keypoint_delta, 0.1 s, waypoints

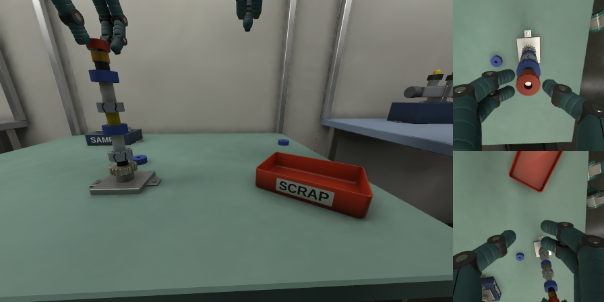R 36 -135 327, 0 100 0, -9 0 -100, 30, tips 0 -24 145, 12 23 147, -12 23 147. L -201 -89 293, 1 100 1, -7 1 -100, 34, tips 0 26 145, 12 -25 146, -12 -25 146. Base. Head -19 18. Camera 164, 0 30 95, 100 0 0

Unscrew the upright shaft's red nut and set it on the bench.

R501500501500500503498500495t500500500i500501500m500501500 L500500500486501499517501502t500500500i500500500m500500500 B500500500 E501500
